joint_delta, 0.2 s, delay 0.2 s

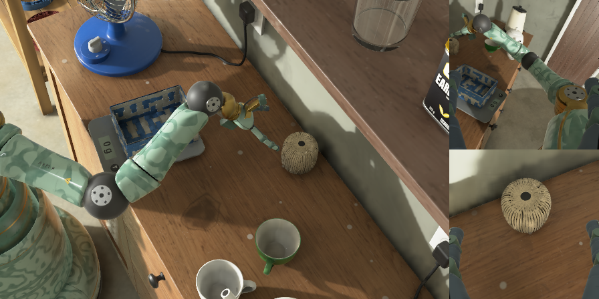R joints 77 57 -44 82 -136 74 -55, 574 -388 938, 71 -27 -65, -35 -94 1, 83, tips 0 -49 96, 0 49 97. L joints 95 42 -11 131 -67 69 -47, 235 53 1193, 18 -97 -15, -94 -21 26, 83, tips 0 50 96, 0 -49 97. Torso joints 237. Camera 70 -1028 2046, 30 48 -83, 87 -50 2

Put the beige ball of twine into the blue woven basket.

R571395476294436448467500i500500500 L501500500501500500501500
